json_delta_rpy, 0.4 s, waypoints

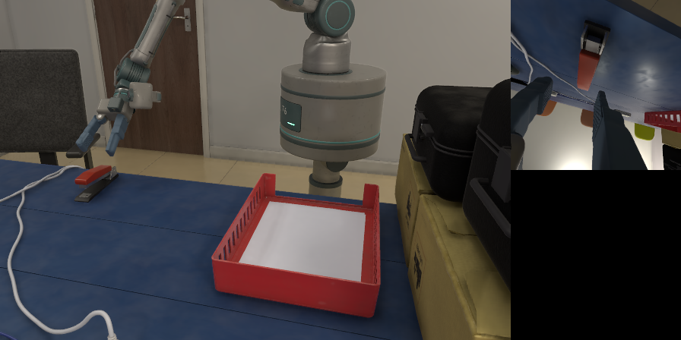R 740 108 100, 42 66 -63, -84 54 0, 67. Camera 791 1191 479, -36 -85 -40, -92 39 0

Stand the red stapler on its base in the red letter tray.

{"arm": {"position": {"x": 28.2, "y": 27.2, "z": -65.0}, "rotation": {"roll": 0.0, "pitch": 0.1, "yaw": -0.5}}}
